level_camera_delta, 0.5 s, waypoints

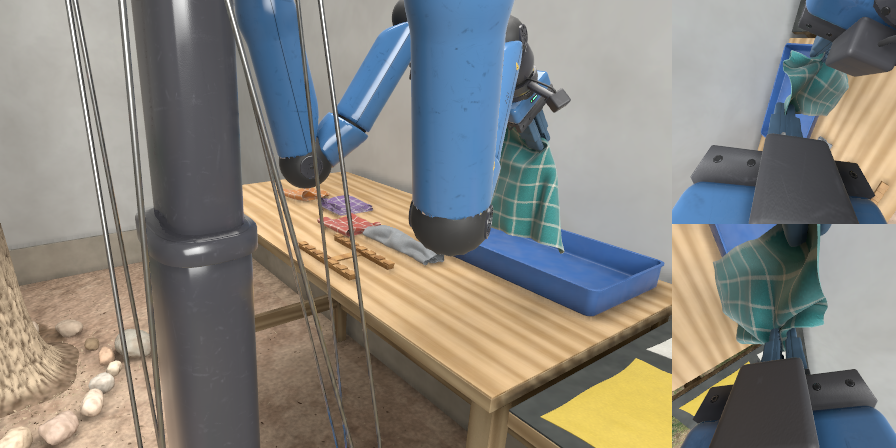R 366 138 889, 53 73 43, 63 -68 37, 10. L 301 81 973, 74 66 12, -53 68 -50, 2. Base. Camera 478, 0 32 95, 100 -1 0

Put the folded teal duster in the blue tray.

R489512507503498505496 L494490496518492502502 B500500500
